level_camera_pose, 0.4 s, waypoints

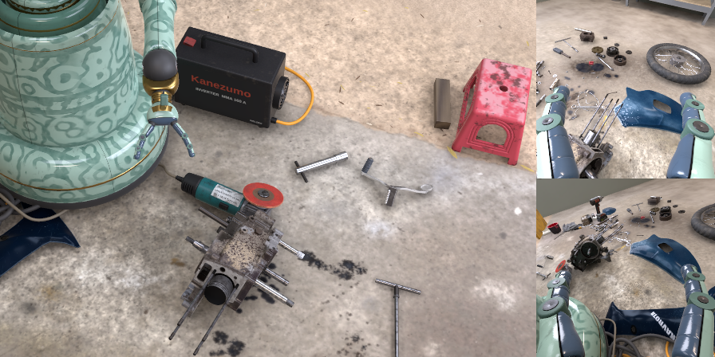R -646 1304 1093, 78 24 -57, -62 16 -77, 83, tips 0 -49 96, 0 49 97. L -128 1220 959, 10 32 -94, -99 -3 -12, 83, tips 0 50 96, 0 -49 97. Camera 1741, 4 80 60, 100 -5 0
R339826523578524443438516423083t500500500i500500500 L468805490510532406401497488083t500500500i500500500

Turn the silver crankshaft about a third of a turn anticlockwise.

R339829524 L468808490
